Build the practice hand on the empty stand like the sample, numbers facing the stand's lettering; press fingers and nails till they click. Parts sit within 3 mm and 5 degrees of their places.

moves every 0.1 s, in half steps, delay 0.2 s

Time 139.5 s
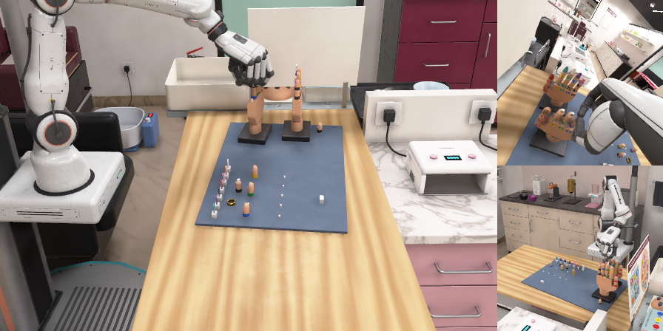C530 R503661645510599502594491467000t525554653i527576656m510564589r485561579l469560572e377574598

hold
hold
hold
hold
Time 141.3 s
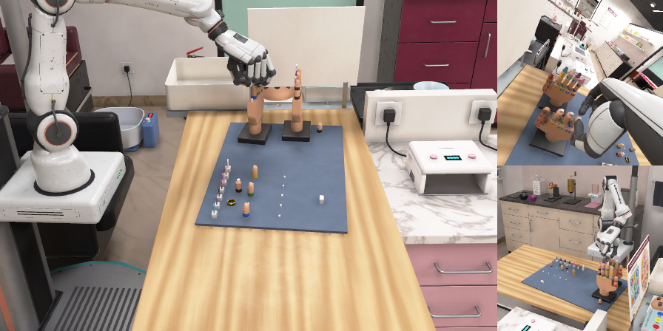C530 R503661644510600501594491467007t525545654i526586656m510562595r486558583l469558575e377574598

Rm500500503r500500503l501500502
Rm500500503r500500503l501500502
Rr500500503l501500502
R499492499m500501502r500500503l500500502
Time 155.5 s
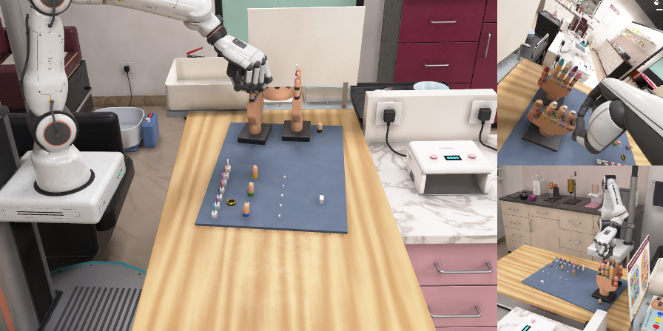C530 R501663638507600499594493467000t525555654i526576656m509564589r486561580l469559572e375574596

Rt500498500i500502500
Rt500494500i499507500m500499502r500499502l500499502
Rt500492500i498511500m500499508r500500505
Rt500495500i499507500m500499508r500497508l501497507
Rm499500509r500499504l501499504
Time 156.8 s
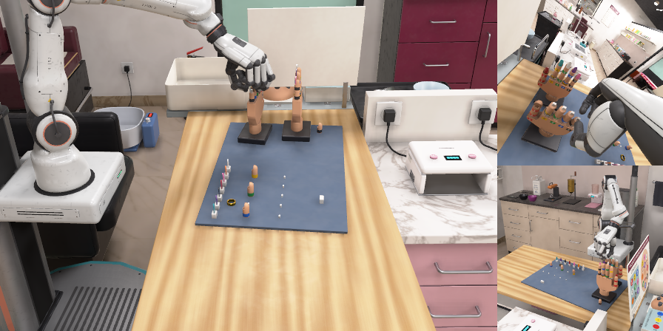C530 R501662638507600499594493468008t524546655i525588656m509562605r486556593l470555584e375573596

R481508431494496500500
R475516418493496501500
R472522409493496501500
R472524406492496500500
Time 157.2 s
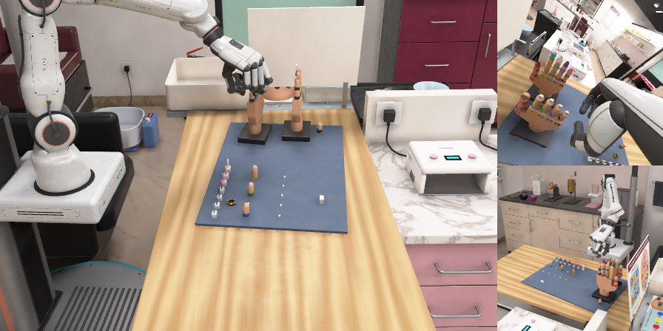C530 R498662628507600497595493469008t524546655i525588656m509562605r486557594l470555584e370573592

R471526405490496501500
R472528406490496501500
R472530406490496501500
R472530406490496501500
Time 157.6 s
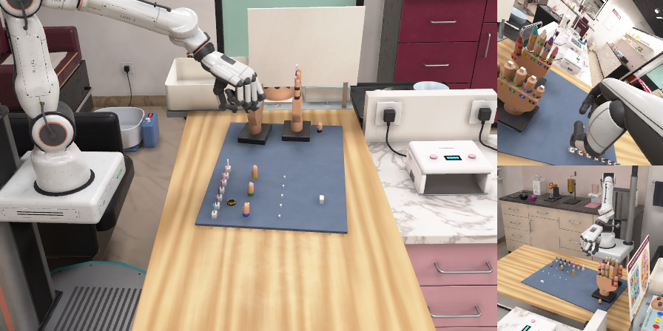C530 R492667608506599492596492473008t524546655i525588656m509562605r486557594l470555584e360572588

R474532408490496501500
R472534409490496501500
R474538411489496499500
R475540415490498498500
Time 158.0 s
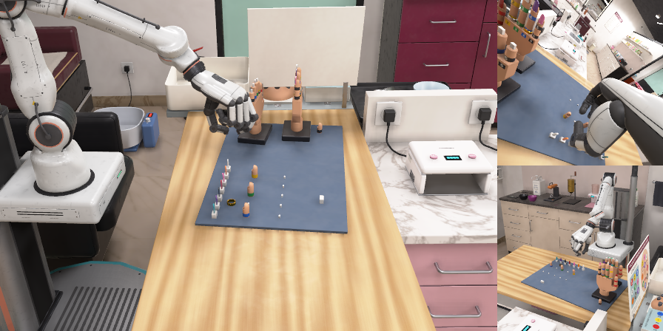C530 R486674587506599486597491477008t524546655i525588656m509562605r486557594l470555584e354573588

R478542428492498500500
R483540442493498501500
R488536460494498500500
R493526477
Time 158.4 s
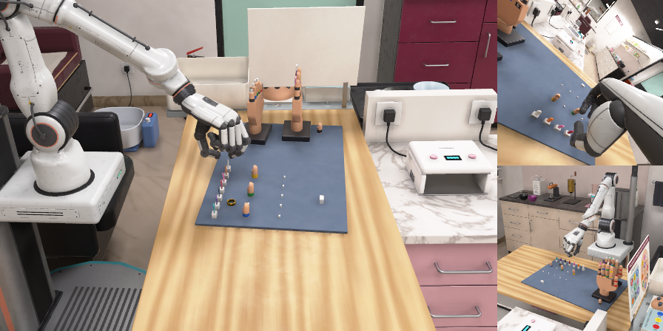C530 R481683569507598480597489480008t524546655i525588656m509562605r486557594l470555584e352573589

R495516491497500500500
R497508497
hold
hold
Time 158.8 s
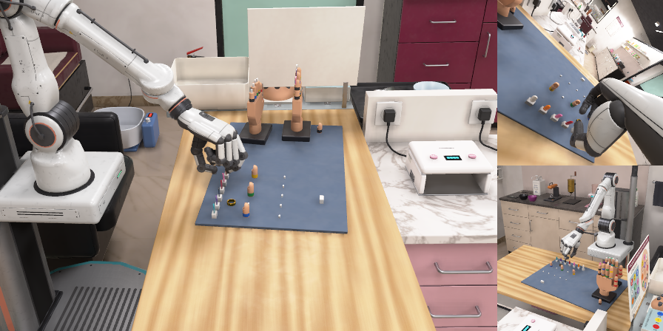C530 R479689563507597478598489482008t524546655i525588656m509562605r486557594l470555584e355573590

hold
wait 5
R500500500
hold
hold
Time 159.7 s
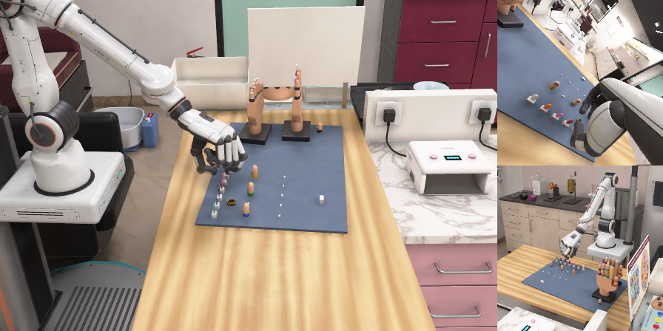C530 R479690563507597477598489482008t524546655i525588656m509562605r486557594l470555584e355573590

hold
R501510499
R503520500
R501524501
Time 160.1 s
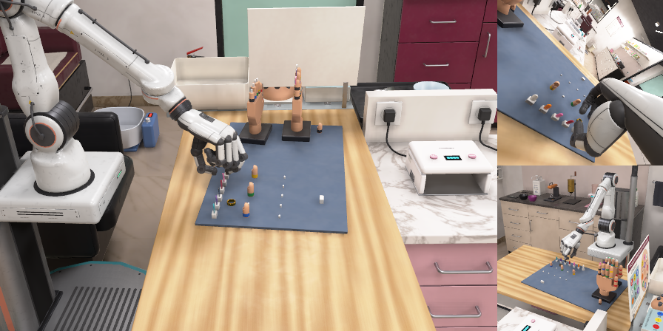C530 R479690563507597477598489482008t524546655i525588656m509562605r486557594l470555584e355573590

R500522500
R497520500
R499514501
R500506500
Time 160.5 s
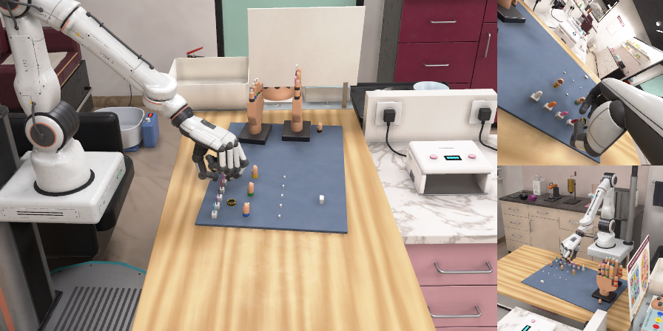C530 R479696563506597478598489482008t524546655i525588656m509562605r486557594l470555584e359572589

hold
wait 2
Rt500505500i500495500
hold
Ri500495500
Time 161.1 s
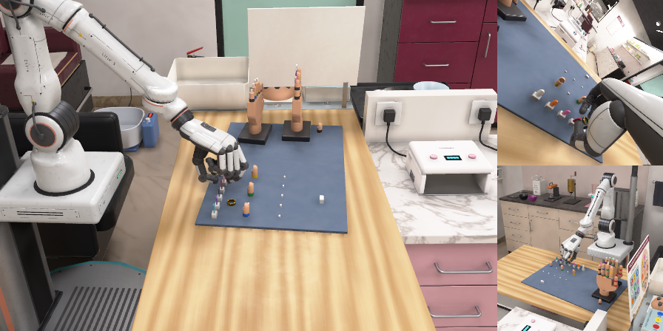C530 R479697564507597478598489482008t524546655i525588656m509562605r486557594l470555584e361572589

Rt500503500i501495500
Ri501495500
Rt500503500i501495500
Rt500504500i500495500
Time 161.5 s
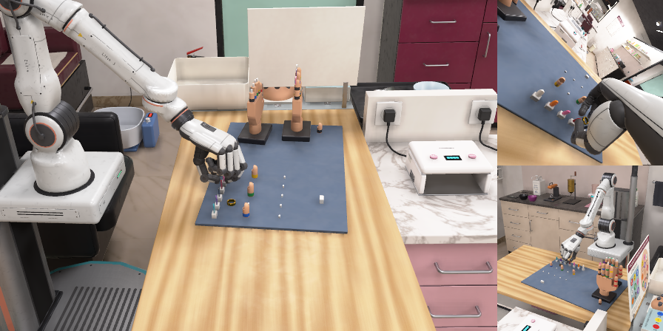C530 R479697564507597478598489482000t524551655i526582657m509562605r486557594l470555584e361572589

Rt500504500i500495500
Rt500504500
Rt500501498i500498498
Rt501505496i501494496m500500497r500501497l501500498
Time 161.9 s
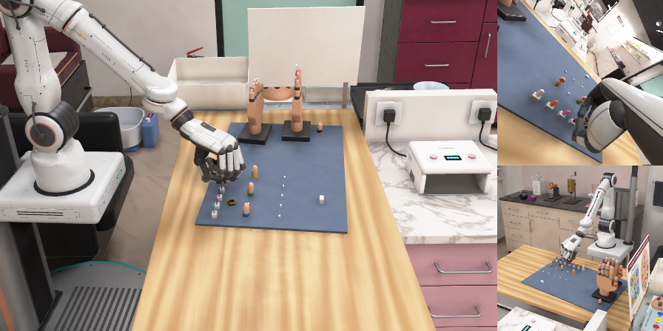C530 R479697564507597478598489482000t524555655i526577657m509562605r486557594l470555584e361572589

Rt501509495i502490494m500499495r500500496l501501496
R499496499t502510495i502490495r500500496
R500488500t502511495m500500495r500500496l501501496
R501474504m500500495r500500496l501501497
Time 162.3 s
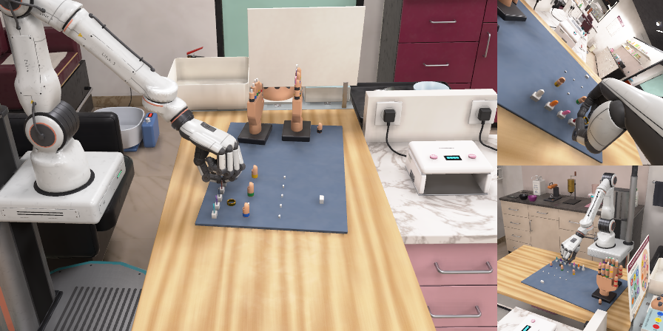C530 R479697564507597478598489482000t524556654i527575656m509562602r486557591l470556582e361572589

R502460511m500500496r500501496l500501497
R506448524500502500500m500500496r500501496l500501497
R510442544m500500496r500501496l500501497
R516438563500502500500m500500496r499501496l500501497
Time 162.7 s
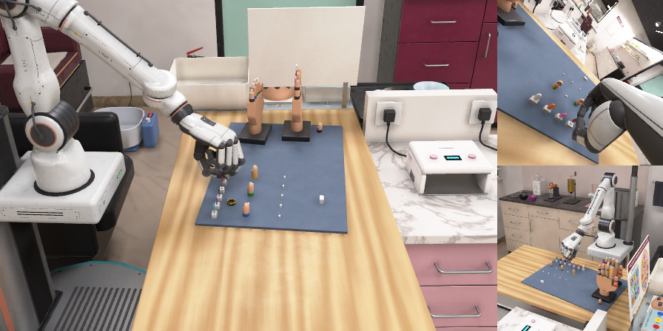C530 R479692565507597477598489482000t525556654i527575656m509561596r486557586l470557578e357573589

R519440575m500501497l500501497
R521440580501502501500m500501497r499502498
R521444583501502501500
R524446586501502501500m500502499r500502499
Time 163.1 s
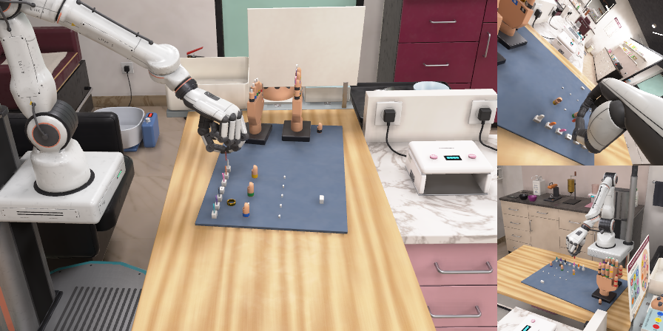C530 R483679577507597477597488480000t525556654i527575656m509562591r486558581l469559573e352573588

R524448586501504501500
R525450588
R524454589501502501500
R524456589500502500500
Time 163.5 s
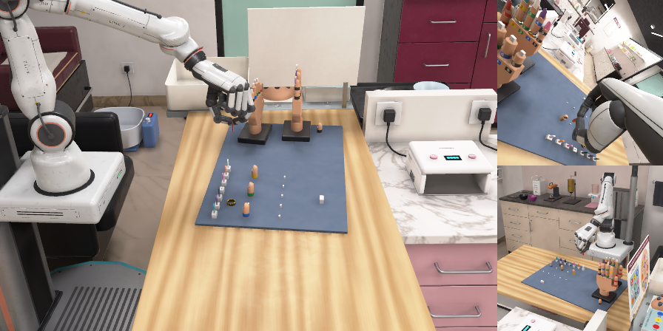C530 R488666596506597477597488478000t525556654i527575656m509564589r486560580l469559572e356573587

R524458589500502500500
R523460592
R523462592501502501500
R525466593503504500500
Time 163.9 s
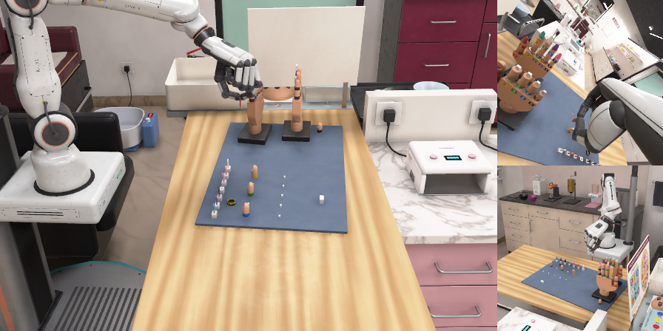C530 R493657616505597476596489476000t525556654i527575656m509564589r486561580l469559572e365572590

R526470595
R525476593500502500500
R525482593500502500500
R523494592
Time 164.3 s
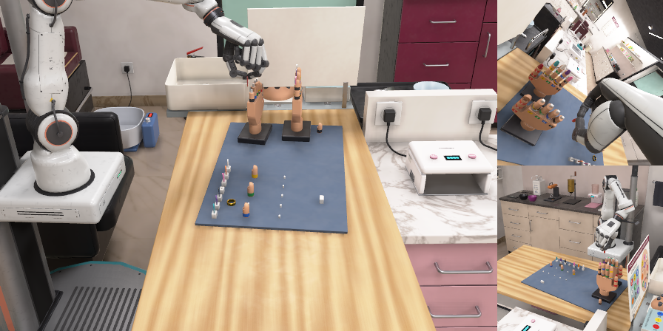C530 R499650636505597476596489474000t525556654i527575656m509564589r486561580l469559572e377574598

R521508583501502499500
R516522563
R512534540
R506534522503500500500
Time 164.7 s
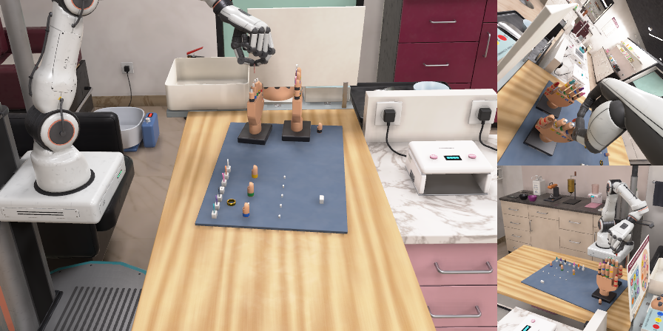C530 R504649657504597475595489472000t525556654i527575656m509564589r486561580l469559572e389579611

R501526507
R497512500
R497504497
hold
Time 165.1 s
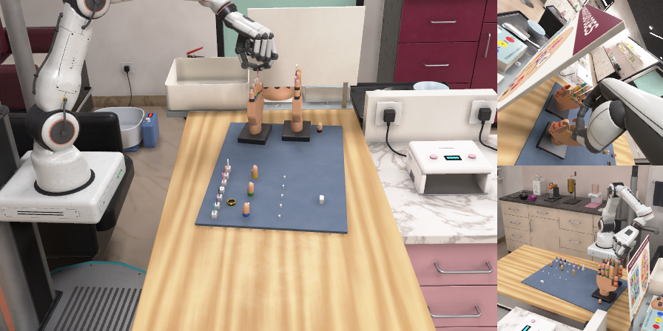C530 R506656663503597476595489471000t525556654i527575656m509564589r486561580l469559572e393582615

R499498499
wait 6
R497498497
hold
hold
R496506498
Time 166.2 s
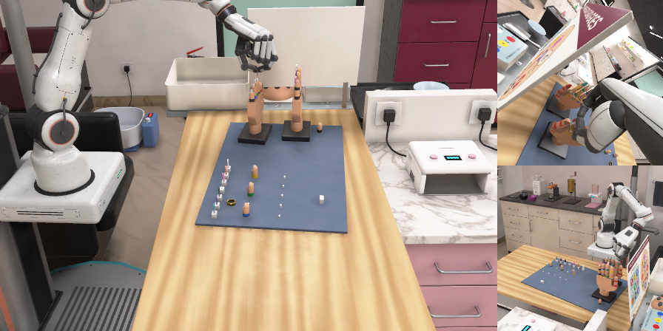C530 R506656663504597476595489471000t525556654i527575656m509564589r486561580l469559572e393582615

R493514501500502500500
R494516503
R499514501
R500512497
R500512497
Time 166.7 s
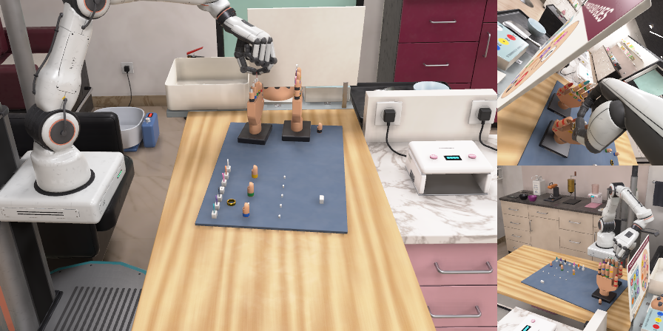C530 R505659664503597476595489470000t525556654i527575656m509564589r486561580l469559572e393582616

R500510497
R501508499
R500506497
R500506497
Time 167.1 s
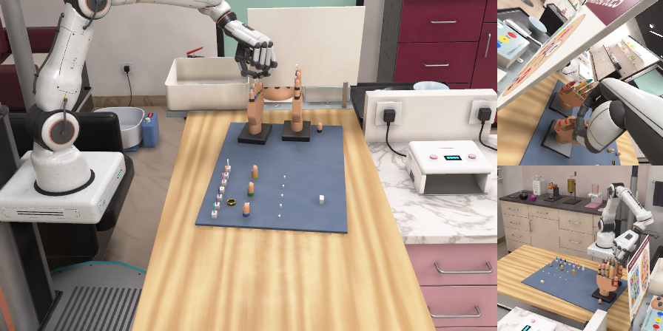C530 R506662663503597476595489470000t525556654i527575656m509564589r486561580l469559572e393582616

R497506497
R497506497
hold
hold
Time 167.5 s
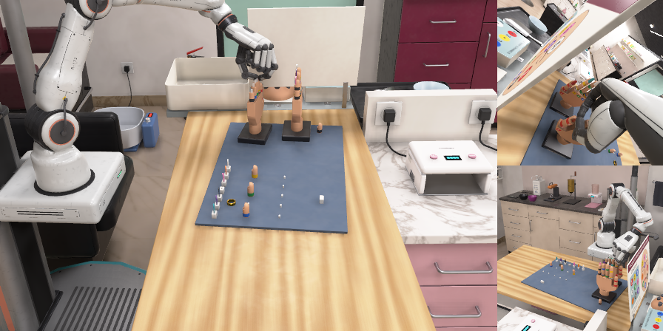C530 R506664663503597476595489470000t525556654i527575656m509564589r486561580l469559572e394583617

hold
R497494500494502505500
R497488503488502511500
R497480503
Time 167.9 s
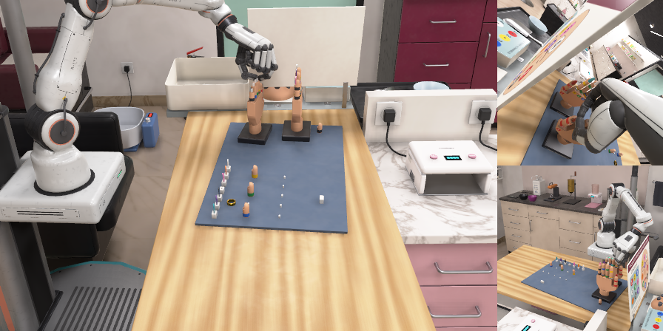C530 R506664663504597476595489470000t525556654i527575656m509564589r486561580l469559572e394583617

R496476498496500501500
R497470494
R502472493
R502482493
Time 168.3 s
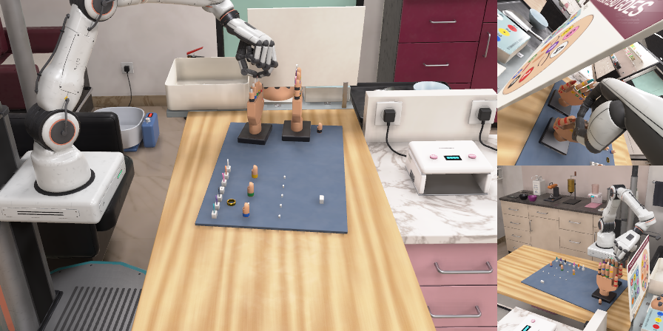C530 R506660663499596471595492470000t525556654i527575656m509564589r486561580l469559572e396584619

R500492497
hold
hold
hold
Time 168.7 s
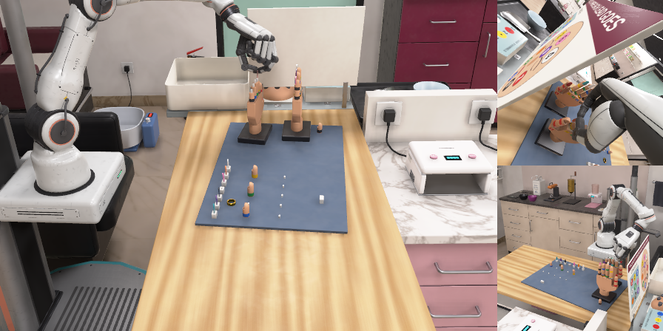C530 R506657663499595470595492470000t525556654i527575656m509564589r486561580l469559572e396584619

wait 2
R496504501503500500500
R493512504
R494514503
R497514500
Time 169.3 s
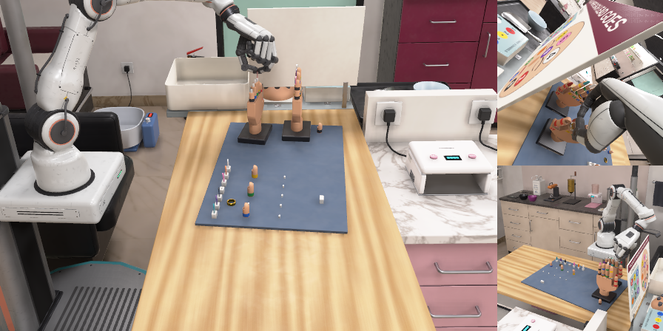C530 R506658663499596471595492470000t525556654i527575656m509564589r486561580l469559572e396584619

R500512497
R500512497
R500510497501500499500
R502508496
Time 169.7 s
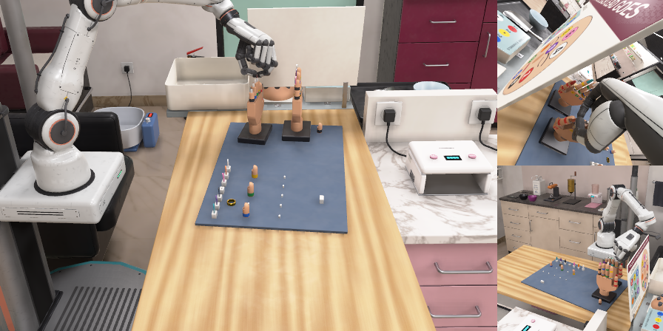C530 R506661664499596471595492470000t525556654i527575656m509564589r486561580l469559572e396584619

R500504497
R499506499
R499506499
R499506499
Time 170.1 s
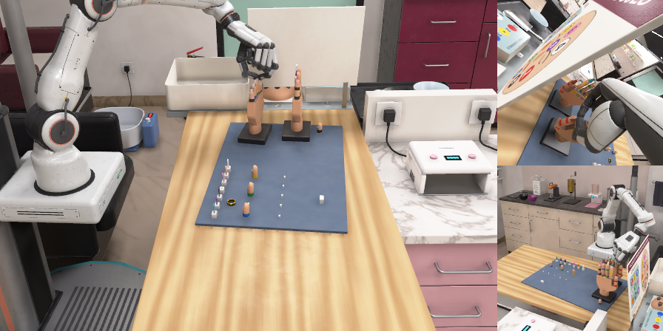C530 R506663664499596472595492470000t525556654i527575656m509564589r486561580l469559572e396585619

hold
hold
hold
Rt501505498i501495498
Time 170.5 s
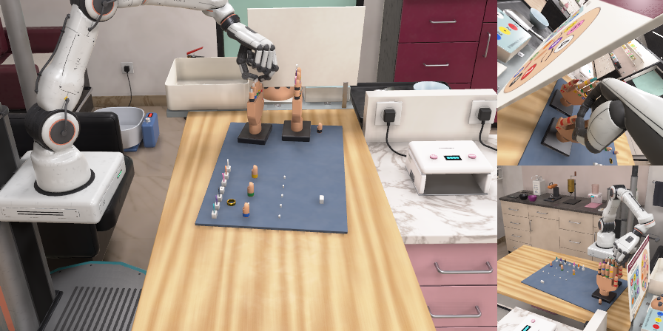C530 R506665664499596472595492470000t525556654i527575656m509564589r486561580l469559572e396585619

Rt500500499i500499500
R497496497t500499500i500501500
Rt500498500i500502500
R499492499t500498500i500503500
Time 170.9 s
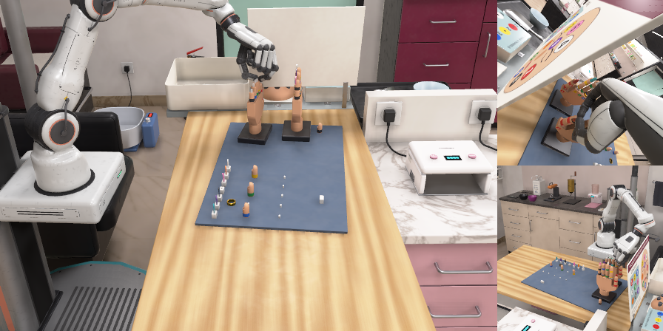C530 R506664664499596472595492470000t525555654i527575657m509564589r486561580l469559572e396585619

R499488499t500497500
R500484497506498500500t500494500i499507500m500498506r500499502l501498504
R503484495510498499500t500496500m500499508r500497509l500498504
R507486493514496501500m500500508l501497505
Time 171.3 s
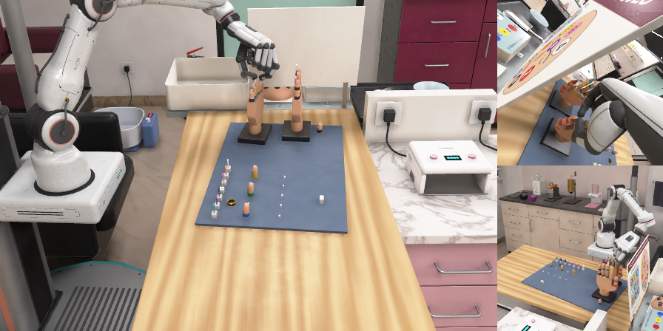C530 R506663664499596472595492470000t524552655i527579657m509564590r486561580l469559573e396585619

R509492492517496501500m499500508r500499504l501498506
R510496491518496500500m499499507r500500503l501499505
R510496491521494500500m500499505r500500503l500500505
R512498489524494500500r500500503
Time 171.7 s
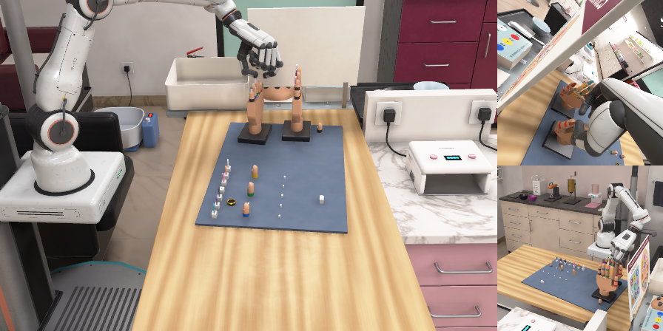C530 R508661663499598483596496472003t524548655i526584657m509562601r486558588l470555580e395583615

R513498491526494499500m500500502r500500503
R507504493l501500501
R502506496r500500502
R498510504497500500500
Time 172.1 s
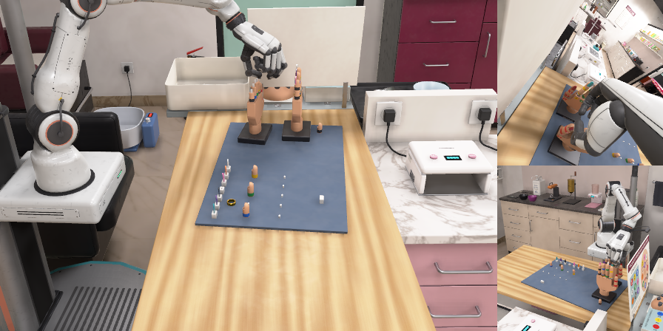C530 R511661662500600499597500476003t524548655i526585657m509561605r486557592l469555584e393580609

R500510508493500501500
R498514507491500502500
R497518505493500501500
R496524501496500501500
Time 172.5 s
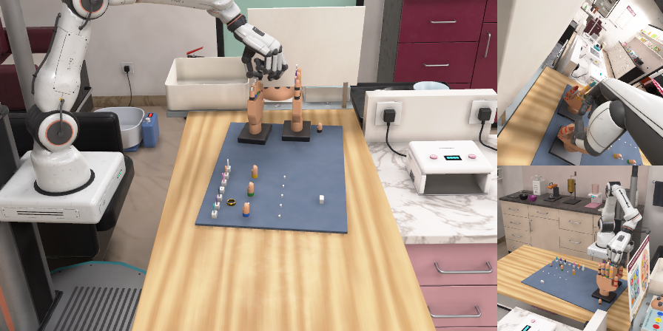C530 R512663664500600496597500476002t524549654i526585657m509561605r486557594l470555584e394581610

R493530498t500497503
R493528495
R496524496t499494506
R500514494t499493507
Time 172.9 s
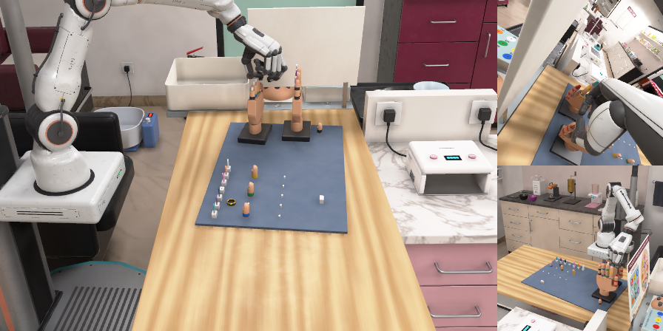C530 R511665665499600495597500476000t525553650i526585657m509561605r486557594l470555584e395581612

R502504493t499492508
R502498490501500499500t499491508
R501492486506500497500
R499488484509500498500
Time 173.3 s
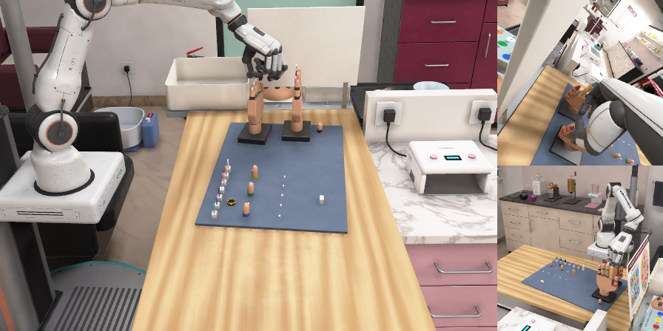C530 R512664664498600495597500476002t524550655i526585657m509561605r486557594l470555584e395582612

R499484487507500496500
R498486491t500499500
Rt500503497
Rt500505496
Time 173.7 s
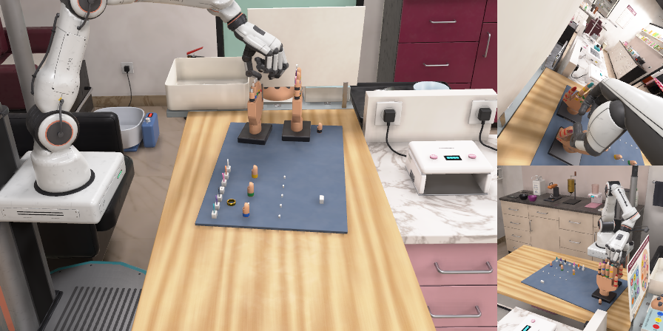C530 R512661662500600500597500476008t524544659i526585657m509561605r486557594l470555584e393580609

hold
R499496499t500499498i499503500
R499490499t500493499i498508500
R497480497i499507500
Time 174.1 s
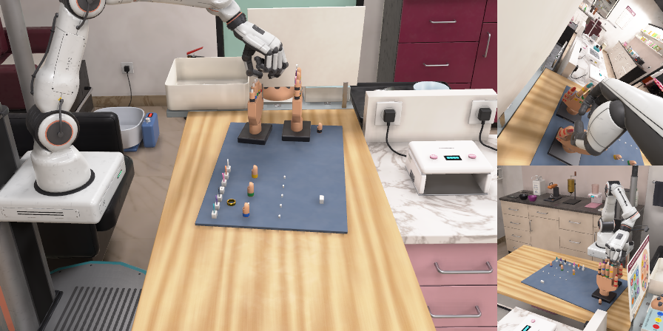C530 R512661662501600500597499476003t524548655i526585657m509561605r486557594l470555584e392580609

R498466491
R495454483
R493454463501500499500
R490464444500500497500
